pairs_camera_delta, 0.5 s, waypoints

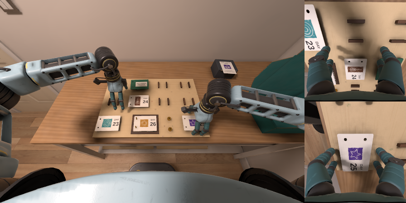R 205 96 522, 0 56 83, 1 -83 56, 94, tips 19 -54 132, 19 56 131, -19 55 131, -19 -56 132. L -163 -25 570, -1 56 83, 0 -83 56, 112, tips 19 65 131, 19 -66 131, -19 -66 131, -19 65 131. Base. Head 0 56. Camera 536, 0 -56 -83

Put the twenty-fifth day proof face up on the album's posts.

R: position x=-1 y=+5 z=+9 rotation rx=+0.1 ry=+0.2 rz=+0.3 grip=-24 thumb thumb_x=+0 thumb_y=+10 thumb_z=-1 index index_x=+0 index_y=-11 index_z=+0 middle middle_x=+0 middle_y=-11 middle_z=+0 ring ring_x=+0 ring_y=+10 ring_z=+0 | L: position x=+0 y=+0 z=+0 thumb thumb_x=+0 thumb_y=+0 thumb_z=+0 index index_x=+0 index_y=+0 index_z=+0 middle middle_x=+0 middle_y=+1 middle_z=+0 ring ring_x=+0 ring_y=+1 ring_z=+0 | base forward=+0 left=+0 turn_left=+0.0
